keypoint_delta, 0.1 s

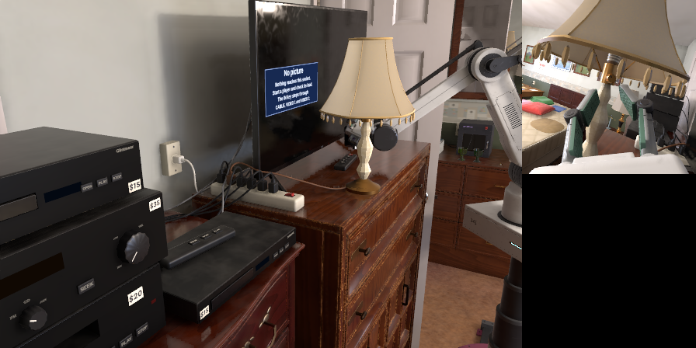R 309 260 1331, -10 -39 -92, -88 -40 27, 33. Base. Camera 1693, -1 30 95, 100 2 0

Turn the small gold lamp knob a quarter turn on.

R484496486519494507530490500
